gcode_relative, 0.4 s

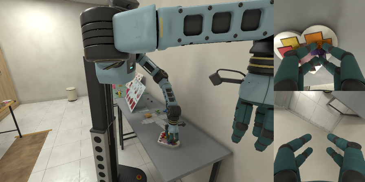R 501 -459 439, 1 0 -100, 42 91 0, 34, tips 19 -25 131, 19 25 131, -19 25 131, -19 -24 131. L 386 -15 33, 0 0 -100, 39 -92 0, 10, tips 18 13 130, 19 -13 130, -19 -8 129, -19 4 129. Base. Camera 318 -732 615, -21 92 -32, 97 22 0

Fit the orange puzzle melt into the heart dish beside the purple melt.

T1 G91 G1 X0.0 Y0.0 Z0.0 A0.0 B0.0 C0.0 S34.1
T2 G91 G1 X-0.9 Y0.0 Z2.7 A0.0 B0.0 C0.0 S32.7
T2 M100 (thumb) 0.0 17.0 1.2
T2 M100 (index) 0.0 -19.1 2.2
T2 M100 (middle) 0.0 -19.0 3.2
T2 M100 (ring) 0.0 22.0 3.4
